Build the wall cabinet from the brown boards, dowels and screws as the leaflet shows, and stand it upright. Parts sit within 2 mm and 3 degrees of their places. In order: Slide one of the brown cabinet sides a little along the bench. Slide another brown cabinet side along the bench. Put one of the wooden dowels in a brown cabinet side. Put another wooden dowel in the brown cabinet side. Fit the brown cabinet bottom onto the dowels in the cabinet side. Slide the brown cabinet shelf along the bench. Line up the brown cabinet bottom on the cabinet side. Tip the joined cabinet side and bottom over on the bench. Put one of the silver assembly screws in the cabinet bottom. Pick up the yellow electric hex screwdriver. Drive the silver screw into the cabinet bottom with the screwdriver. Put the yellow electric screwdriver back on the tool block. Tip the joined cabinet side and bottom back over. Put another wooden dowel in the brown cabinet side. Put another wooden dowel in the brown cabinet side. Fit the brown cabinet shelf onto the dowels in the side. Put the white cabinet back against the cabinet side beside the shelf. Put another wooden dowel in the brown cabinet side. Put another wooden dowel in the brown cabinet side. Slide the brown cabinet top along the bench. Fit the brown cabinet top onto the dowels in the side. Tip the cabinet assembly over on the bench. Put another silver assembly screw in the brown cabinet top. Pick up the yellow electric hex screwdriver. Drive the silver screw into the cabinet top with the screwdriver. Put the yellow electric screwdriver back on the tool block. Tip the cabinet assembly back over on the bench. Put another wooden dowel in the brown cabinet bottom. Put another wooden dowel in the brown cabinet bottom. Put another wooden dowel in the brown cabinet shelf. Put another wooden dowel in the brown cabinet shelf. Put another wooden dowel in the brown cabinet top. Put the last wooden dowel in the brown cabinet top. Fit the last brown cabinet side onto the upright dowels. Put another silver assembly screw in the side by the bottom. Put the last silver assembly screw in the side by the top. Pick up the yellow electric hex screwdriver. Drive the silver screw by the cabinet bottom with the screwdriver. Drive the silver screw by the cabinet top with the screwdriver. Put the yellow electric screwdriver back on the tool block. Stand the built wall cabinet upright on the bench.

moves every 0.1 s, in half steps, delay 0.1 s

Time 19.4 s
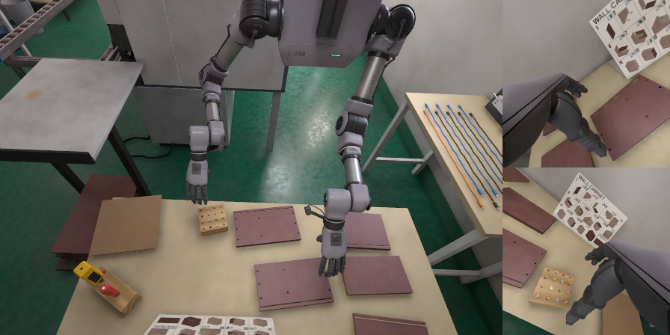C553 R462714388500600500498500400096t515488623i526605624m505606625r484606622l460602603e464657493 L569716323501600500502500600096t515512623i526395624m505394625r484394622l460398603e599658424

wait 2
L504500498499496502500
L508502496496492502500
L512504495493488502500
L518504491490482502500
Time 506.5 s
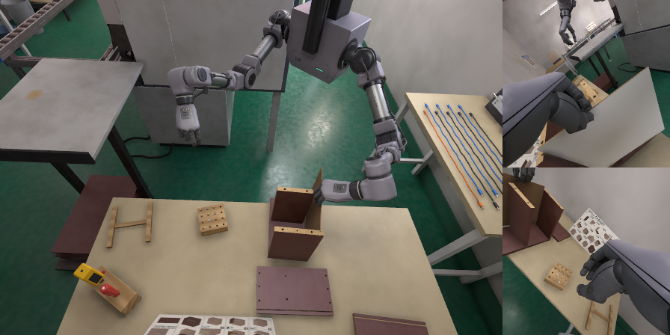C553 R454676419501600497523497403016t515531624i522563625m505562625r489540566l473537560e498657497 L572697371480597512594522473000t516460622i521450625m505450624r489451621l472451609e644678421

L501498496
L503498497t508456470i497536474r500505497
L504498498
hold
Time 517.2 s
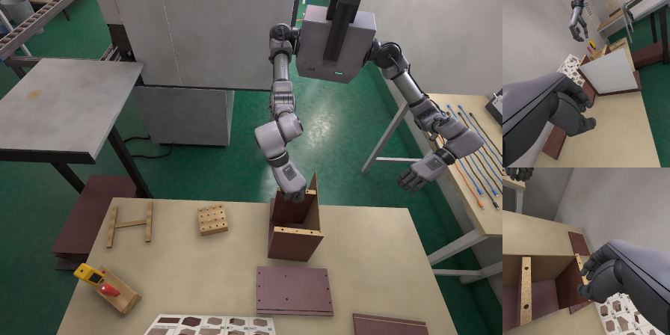C553 R552675357502600498573497432016t515531624i522563625m505562625r489540566l473537560e543657445 L660689387482598494584519551019t515470624i522436626m505436625r488435622l468435609e709682471

B502511580
B502510580
B502510576
B502510574
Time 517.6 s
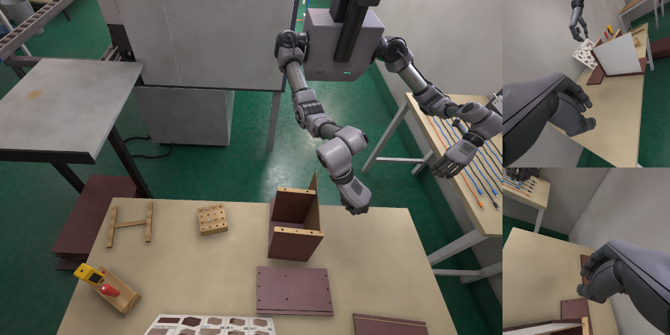C553 R598675350503600498587497451016t515531624i522563625m505562625r489540566l473537560e569657434 L696689405483598490570519569019t515470624i522436626m505436625r488435622l468435609e723682498

B502509568
B502508562
B502507556
B502506549
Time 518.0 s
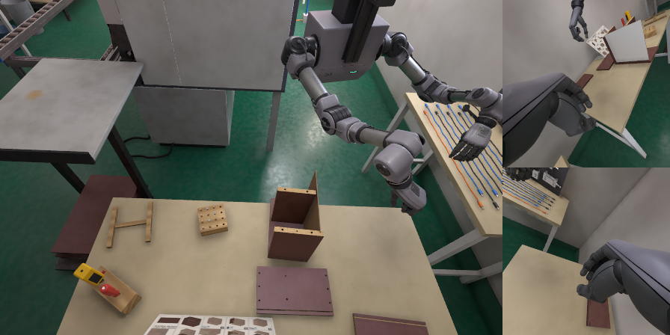C553 R635676352503600499595497469016t515531624i522563625m505562625r489540566l473537560e591657429 L721689425486598487555519581019t515470624i522436626m505436625r488435622l468435609e731682521

B501505541
B501504533
B501503526
B501502516
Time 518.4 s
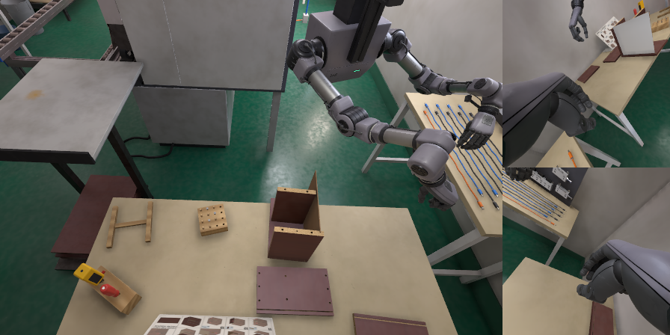C553 R655676356503600499598497479016t515531624i522563625m505562625r489540566l473537560e603657429 L733689438487598486546519587019t515470624i522436626m505436625r488435622l468435609e732682535

B500501508
hold
hold
hold
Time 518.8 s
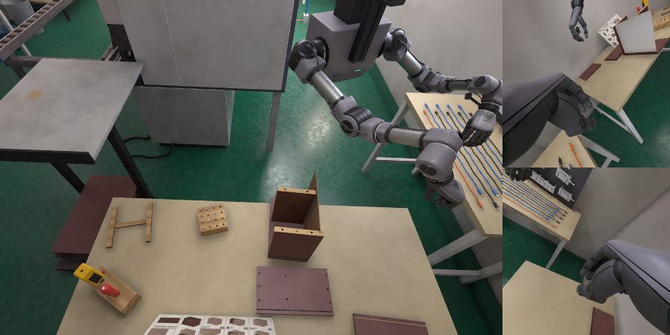C553 R658676357503600499598497480016t515531624i522563625m505562625r489540566l473537560e605657429 L734689440487598486545519587019t515470624i522436626m505436625r488435622l468435609e732682536

hold
hold
R475500487500510500500t500499500i500501500m500501500
R449498470497520500500
R425498458497526500500
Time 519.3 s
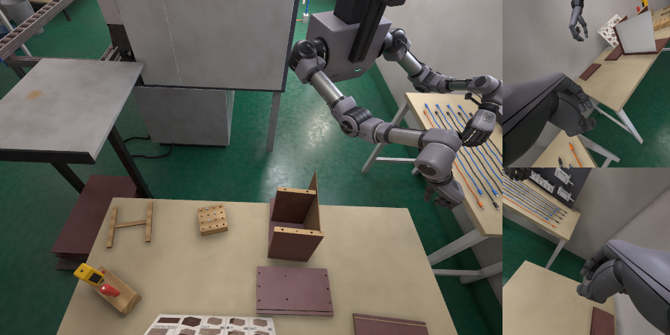C553 R654675355503600499597497476017t515531624i522563625m505563625r489540566l473537560e602659428 L735689440487598486545519587019t515470624i522436626m505436625r488435622l468435609e732682536

R414498454497530500500
R405500454499534502500
R401504459499536502500
R400506463499536502500
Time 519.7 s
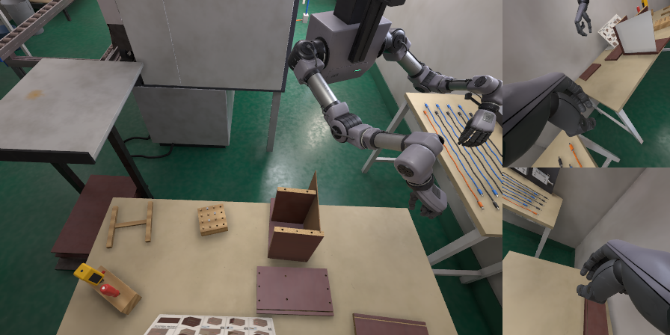C553 R636675346502600496589496454018t515531624i522563625m505563625r489540566l473537560e593665425 L735689440487598486545519587019t515470624i522436626m505436625r488435622l468435609e732682536

R401508469497536503500
R400510473497536503500
R400512479499534502500
R396514484499536502500
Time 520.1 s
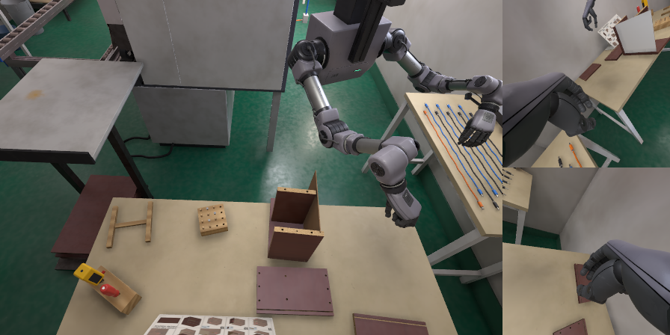C553 R614677340500600495574497432018t515531624i522564625m505563625r489540566l473537560e582672424 L735689440487598486545519587019t515470624i522436626m505436625r488435622l468435609e732682536

R397514489497536503500
R397516495497536503500
R399518499497534503500
R395520504497536503500
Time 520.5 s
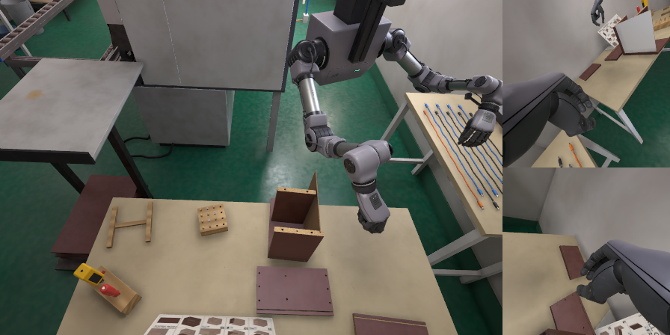C553 R592680338497600493553496415018t515531624i522564625m505563625r489540566l473537560e569680426 L735689440487598486545519587019t515470624i522436626m505436625r488435622l468435609e732682536

R399520509497536503500
R400520513500538503500
R402520517499536504500
R404520521497536503500
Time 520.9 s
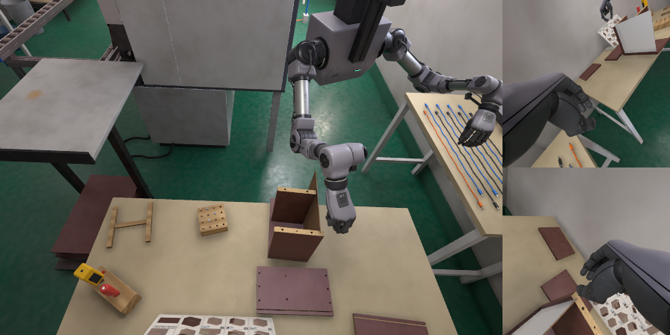C553 R570684340493600494528496404018t515531624i522564625m505563625r489540566l473537560e555687430 L735689440487598486545519587019t515470624i522436626m505436625r488435622l468435609e732682536

R404520527497536503500
R409522531497536503500
R412522533497536503500
R412524536495536503500
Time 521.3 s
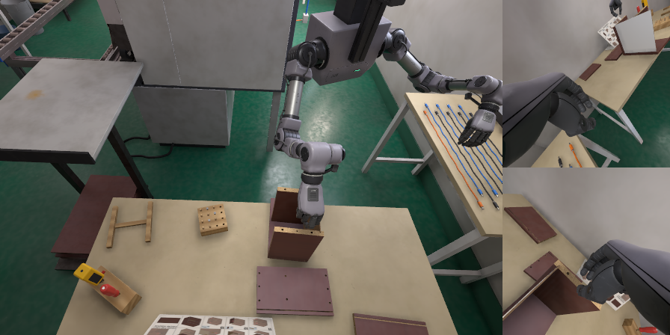C553 R550689346490599493502494400018t515531624i522564625m505563625r489540566l473537560e539692438 L735689440487598486545519587019t515470624i522436626m505436625r488435622l468435609e732682536

R414524540495536503500
R420526543496536502500
R422530544497536500500
R424536544496536499500
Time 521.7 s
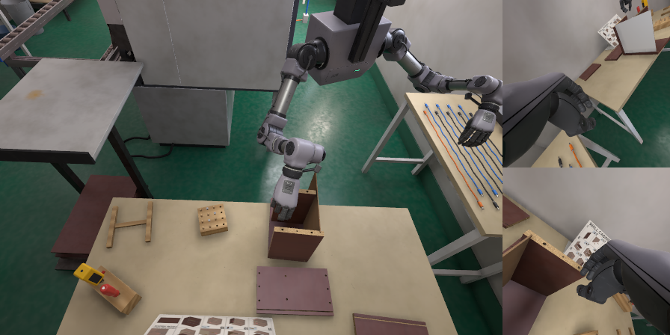C553 R531694355486599493475490404018t515531624i522564625m505563625r489540566l473537560e521694449 L735689440487598486545519587019t515470624i522436626m505436625r488435622l468435609e732682536

R428540542497536497500
R430546540498538496500
R431552539500536494500
R434558538500536494500
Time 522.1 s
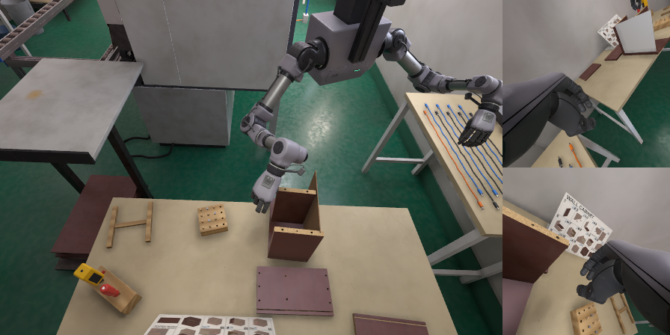C553 R516703364487599495450489414018t515531624i522564625m505563625r489540566l473537560e504689460 L735689440487598486545519587019t515470624i522436626m505436625r488435622l468435609e732682536

R432564537501536493500
R432568534502536491500
R430570533502536491500
R429570535501536493500
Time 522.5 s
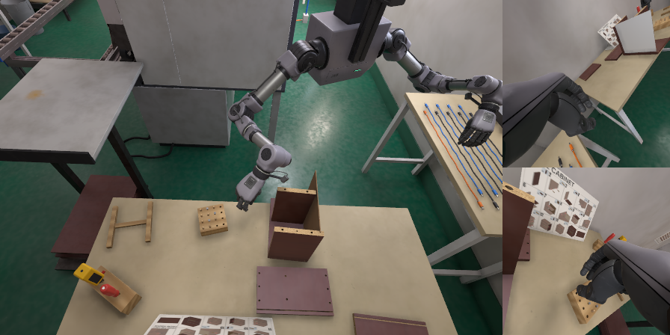C553 R502718372491600498428493430018t515531624i522564625m505563625r489540566l473537560e493682468 L735689440487598486545519587019t515470624i522436626m505436625r488435622l468435609e732682536

R428568536501534493500
R427564538501532493500
R427562538500532494500
R425560539501532496500
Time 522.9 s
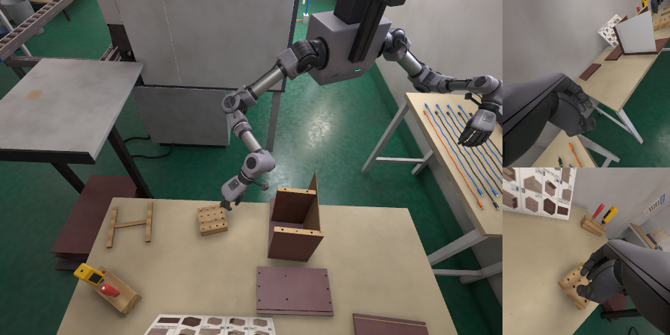C553 R486732380497600500413497451018t515531624i522564625m505563625r489540566l473537560e487676473 L735689440487598486545519587019t515470624i522436626m505436625r488435622l468435609e732682536

R423558542501532496500
R427552540500530497500
R434550538498526499500
R461544525498516499500
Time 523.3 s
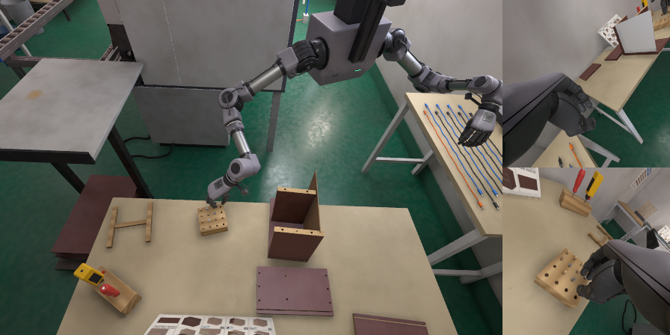C553 R470744389500600500404500472018t515531624i522564625m505563625r489540566l473537560e485674476 L734689440487598486545519587019t515470624i522436626m505436625r488435622l468435609e732682536

R487534510
R500518500
hold
hold
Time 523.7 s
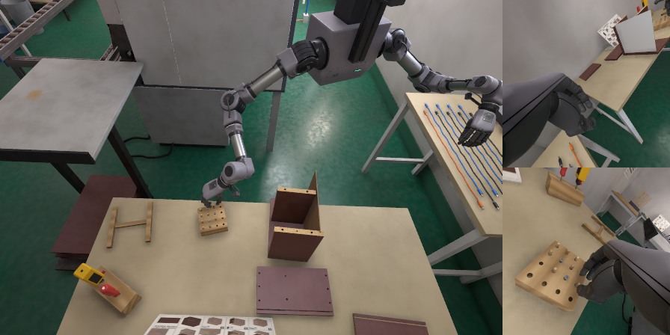C553 R467750391500600500403500476018t515531624i522564625m505563625r489540566l473537560e487678477 L735689440487598486545518587019t515470624i522436626m505436625r488435622l468435609e732682536

hold
hold
R497520500500502500500
R497536500
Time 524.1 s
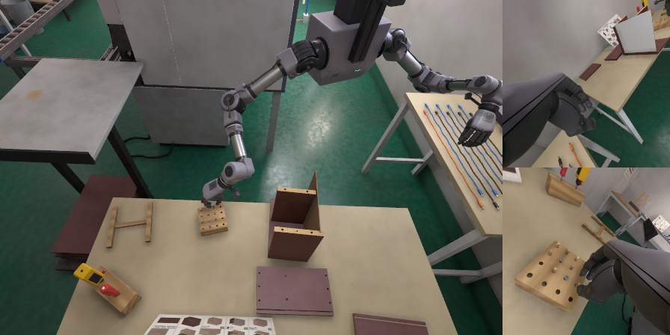C553 R467750391500600500403500476018t515531624i522564625m505563625r489540566l473537560e489680478 L735689440487598486545519587019t515470624i522436626m505436625r488435622l468435609e732682536

R502536501
R502522501
hold
R500502500
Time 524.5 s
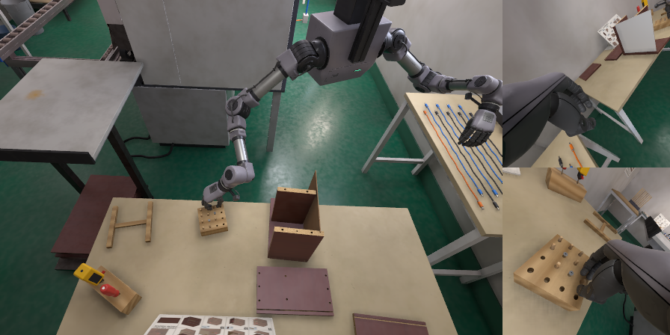C553 R467757392500600500403500477018t515531624i522564625m505563625r489540566l473537560e493686478 L735689440487598486545519587019t515470624i522436626m505436625r488435622l468435609e732682536

hold
Rt500503500i500497500m500497500
Rt500504500i500496500m500496500
Rt500504500i500496500m500496500
Rt500504500i500496500m500495500
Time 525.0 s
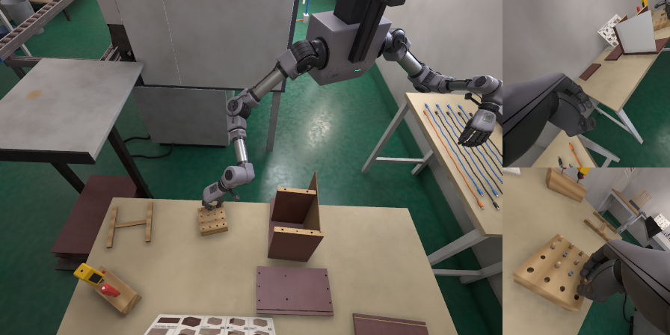C553 R467757392500600500403500477012t515533624i522560625m505560625r489540566l473537560e493686478 L735689440487598486545519587019t515470624i522436626m505436625r488435622l468435609e732682536

Rt500504500i500496500m500495500
Rt500504500i500496500m500495500
Rt500504500i500495500m500495500
Rt500504500i500495500m500495500
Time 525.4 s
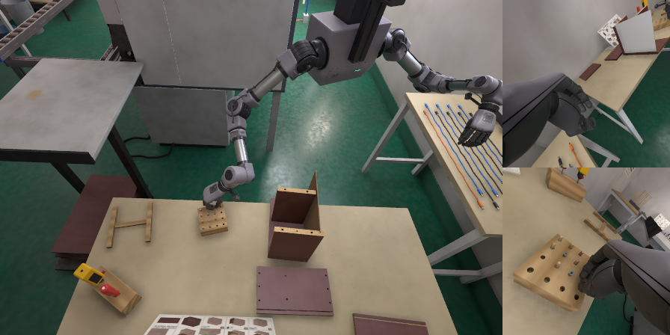C553 R467757392500600500403500477003t515538624i521556625m505555625r489540566l473537560e493686478 L735689440487598486545519587019t515470624i522436626m505436625r488435622l468435609e732682536

Rt500501500i500499500m500499500
Rt501505498i500498499m500499499r500500499l500500499
R500502500t501510496i500496498m500497497r500500497l500500497
hold
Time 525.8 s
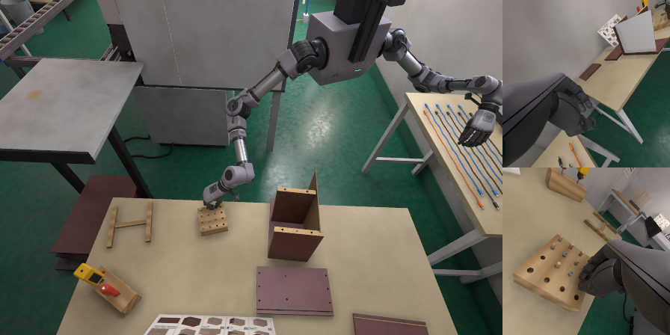C553 R467757392500600500403500477000t515539624i521555626m505553625r489540565l473537559e493686478 L735689440487598486545519587019t515470624i522436626m505436625r488435622l468435609e732682536

Rt501509497i500495498m500495498r500500497l500500497
Ri500494498r500500497l500500498
Rl500500498
Rm500497499r500500497l500500498
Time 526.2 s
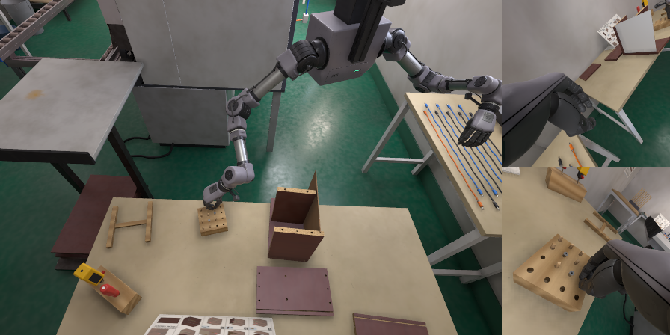C553 R467757392500600500403500477000t515540624i521554625m505552625r489540561l473537556e493686478 L735689440487598486545519587019t515470624i522436626m505436625r488435622l468435609e732682536

hold
Rr500501497l500501498
hold
hold
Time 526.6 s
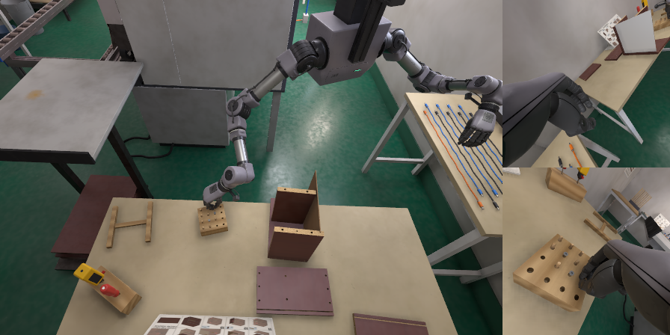C553 R467757392500600500403500477000t515540624i521554625m505552625r488541558l473538553e493686478 L735689440487598486545519587019t515470624i522436626m505436625r488435622l468435609e732682536

Rm500497498r500501499l500501498
R500500500
R500494500
R500488500
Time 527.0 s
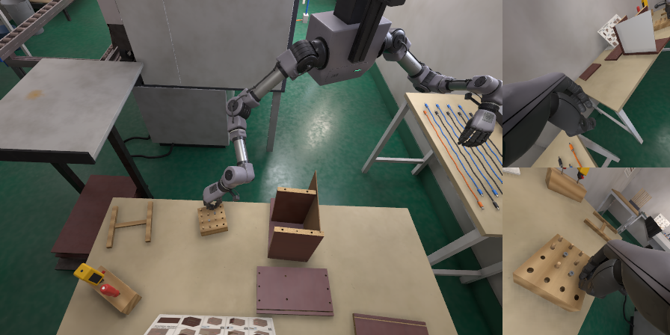C553 R467757392500600500403500477000t515540624i521554625m505552625r488542557l473539551e492685478 L735689440487598486545519587019t515470624i522436626m505436625r488435622l468435609e732682536

R500478500t500508498r500501499l500501500
R500470500
R514464502500496500500
R533462507500492500500
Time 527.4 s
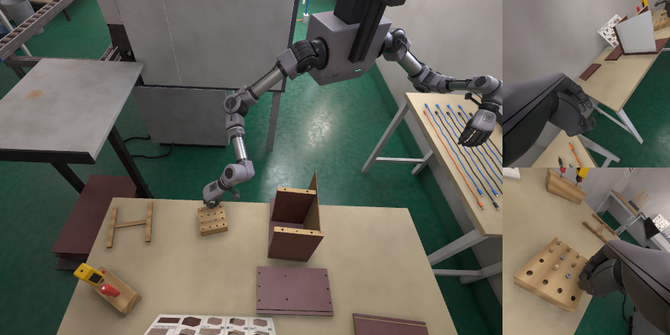C553 R467752392500600500403500477000t515540624i521554625m505552625r488543556l472540551e488679478 L735689440487598486545519587019t515470624i522436626m505436625r488435622l468435609e732682536

R559476513501486498500
R584494518501482498500
R596508523500480500500
R597510521500478500500
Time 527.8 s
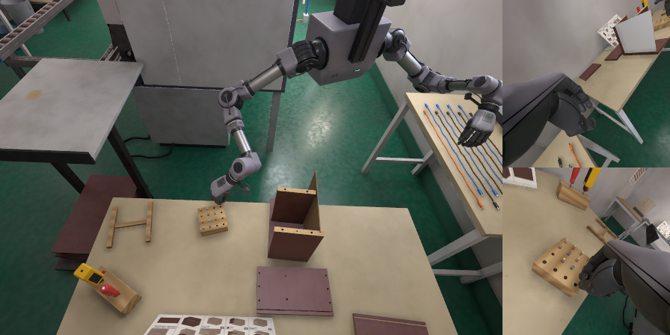C553 R481748395500600500406500466000t515540624i521554625m505552625r488543556l472540551e487679482 L734689440487598486545519587019t515470624i522436626m505436625r488435622l468435609e732682536

R595508520501476498500
R594506519501478498500
R595506520500478500500
R595508520500478500500
